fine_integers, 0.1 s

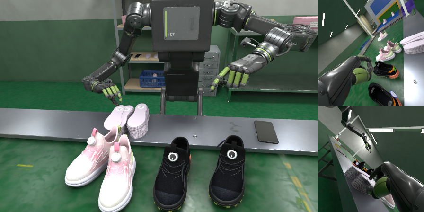R 273 -286 64, 47 60 -65, 31 58 76, 10, tips 15 30 124, 16 65 125, 6 43 72, -10 40 64, -22 39 58. L 500 173 227, 20 -28 -94, -54 77 -34, 0, tips 33 -78 95, 29 -110 122, 5 -40 64, -10 -38 59, -22 -38 54. Camera 1147 40 513, -88 -13 -46, -13 99 -3
27251,-28586,6430,7042,24948,11114,981,1516,2959,12408,1551,6549,12508,639,4330,7187,-986,4019,6377,-2155,3916,5782,49961,17258,22708,-9062,28491,-5031,0,3272,-7775,9462,2864,-10960,12151,546,-4006,6401,-999,-3785,5883,-2152,-3755,5427

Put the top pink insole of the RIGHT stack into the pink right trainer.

27389,-28880,6203,8188,23386,12242,1248,1510,2704,12409,1444,6637,12507,636,4332,7470,-985,4013,6577,-2146,3914,5955,49980,17250,22698,-9067,28493,-5048,0,3324,-7858,9456,2875,-11000,12181,565,-4058,6432,-1009,-3792,5881,-2128,-3755,5411
